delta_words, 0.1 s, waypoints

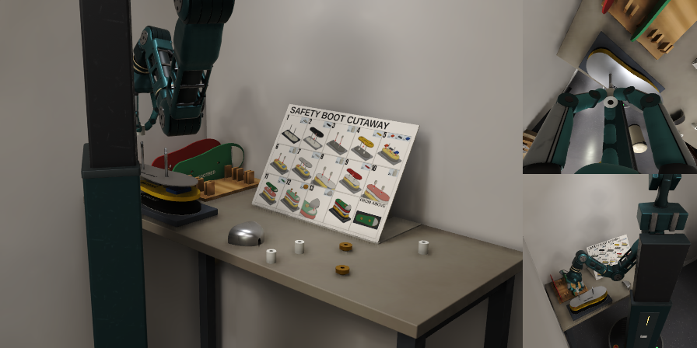R -326 383 1851, 0 100 0, 80 0 -59, 16, tips 0 -15 152, 13 8 152, -16 9 152. Base. Camera 662, 0 27 96, 100 0 0

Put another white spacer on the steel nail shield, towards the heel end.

R right 1 down 27 cw 1 close 15t500509496i486494493m513492493 B500500500
